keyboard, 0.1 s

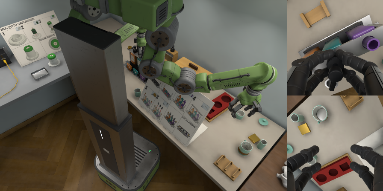R 463 803 600, 0 100 0, -99 0 -10, 56, tips 18 -36 146, 18 36 147, -18 36 147, -18 -36 146. L -19 881 1162, 0 100 0, 21 0 -98, 1, tips 19 8 146, 18 -9 146, -18 -11 146, -18 12 147. Base. Camera 1039, -1 75 66, 100 1 0

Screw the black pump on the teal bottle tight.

L> thumb 0 8 1 index 0 -8 2 middle 0 -9 1 ring 0 8 1
